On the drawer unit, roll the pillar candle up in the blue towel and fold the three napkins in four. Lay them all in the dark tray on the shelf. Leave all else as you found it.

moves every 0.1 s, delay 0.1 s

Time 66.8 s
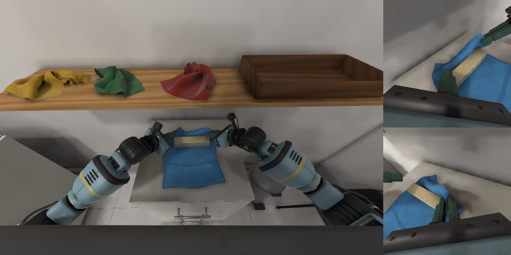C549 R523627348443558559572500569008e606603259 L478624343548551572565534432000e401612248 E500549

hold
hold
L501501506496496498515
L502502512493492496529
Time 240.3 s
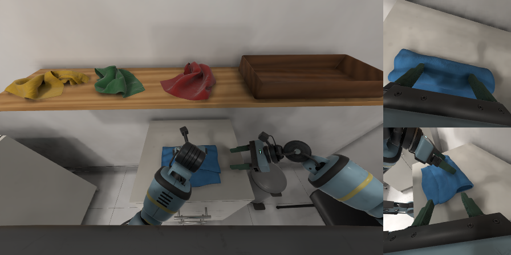C549 R541626313419556516519500598066e630589241 L497632327496581559600500506107e455622242 E500549

L500501513
L500501508
hold
hold
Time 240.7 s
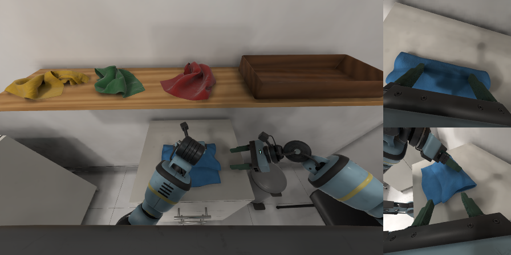C549 R541626313419556516519500598066e630589241 L497632332497581559600500505107e455621246 E500549

hold
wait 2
L500493499
L500487495
L500489485
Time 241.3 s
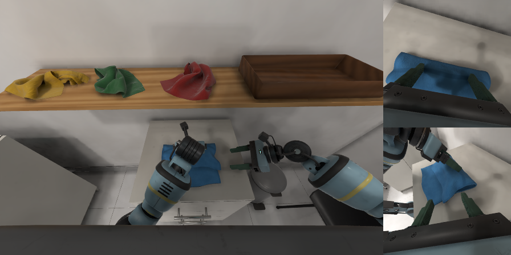C549 R541626313419556516519500598066e630589241 L497631332497581559600500505107e455621246 E500549

L501497476
L500504481
L500507492
L500509498
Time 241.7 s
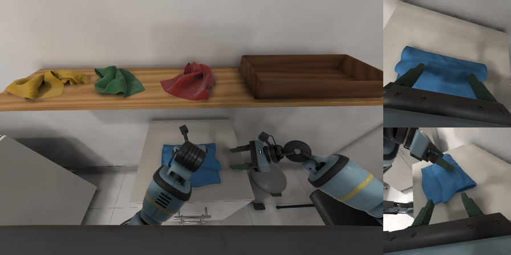C549 R541626313419556516519500598066e630589242 L497629325497581559600500505107e455623241 E500549

L500509500
L500505505
L500502511
L500502514
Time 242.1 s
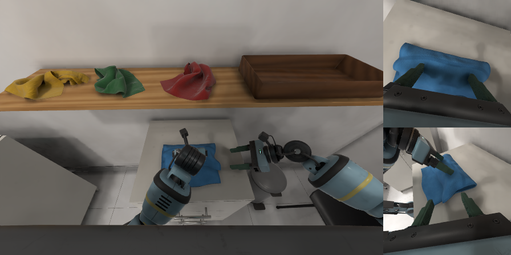C549 R541626313419556516519500598066e630589242 L497632325497580559600500505107e454623240 E500549

L500501514
L500502509
hold
L500501501
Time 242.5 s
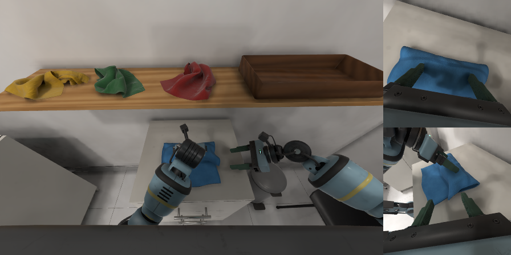C549 R541626313419556516519500598066e630589241 L497632330497581559600500505107e455622244 E500549

hold
hold
hold
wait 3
L500493499
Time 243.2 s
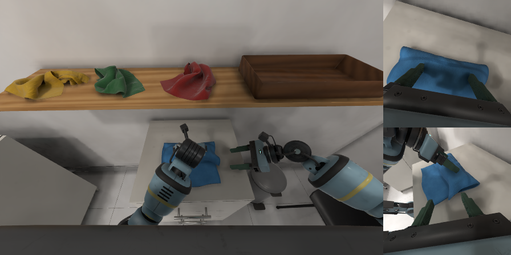C549 R541626313419556516519500598066e630589241 L497632330497581559600500505107e455622244 E500549

R500500500500501501495 L500486497500501501500
R498501497 L500487497500506504500
R495503495500500500494 L501494497500512507500e490499509
R493503494500500500500 L501498498500514508500e486499509
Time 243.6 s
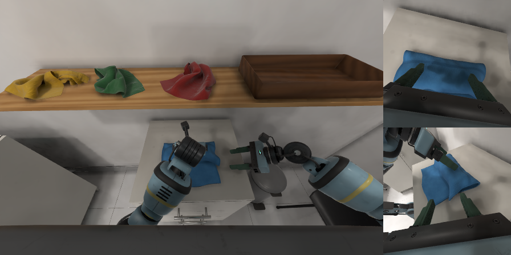C549 R541626312418555517520500598057e630590241 L497628329497581559600504499107e455621245 E500549

R492503494500501500495 L501498498500515509500
R492503494 L502498497500515509500
R493504494500501501496 L501499497499515509500
R493503494 L501498498500515509500
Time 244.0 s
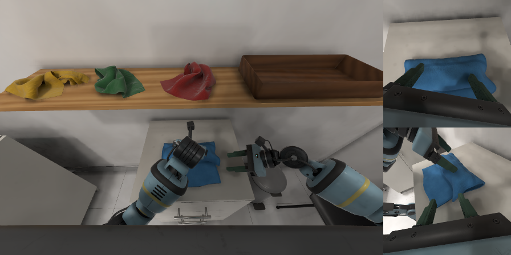C549 R537628309418555517521500598048e630591240 L498627328500581559595519474107e449621249 E500549

R493503494500500501495 L501498498500515509500
R493503494500500500500 L501498498500514509500
R493504494500501500496 L501498498500514509500
R493503494 L501499497500515509500
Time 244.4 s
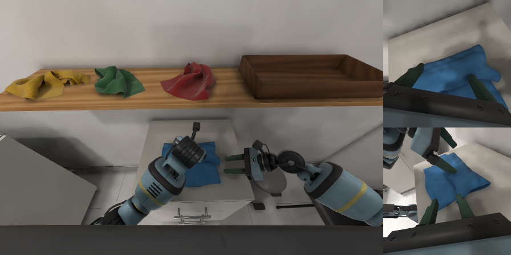C549 R535629307418555518521500598039e629592239 L498626327501581559585530457107e446620252 E500549

R493503494500501501496 L502499497500515509500
R493503494 L501499498500514509500
R493503494500500500495 L501498497499515509500
R493503494500500500500 L501498498500515509500
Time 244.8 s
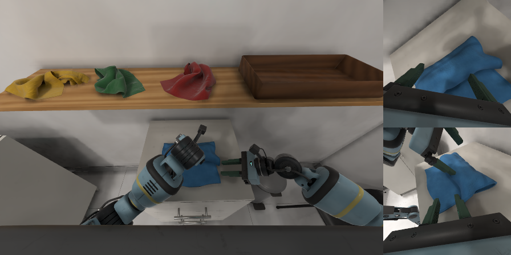C549 R531630304418554519522500597030e629593238 L499626326503581558569540439107e441618255 E500549

R493504494500501500496 L501498497500515508500
R493504494 L501498497500514508500
R493503494500500501495 L501499497500514509500
R493503494500500501500 L502499498500515509500
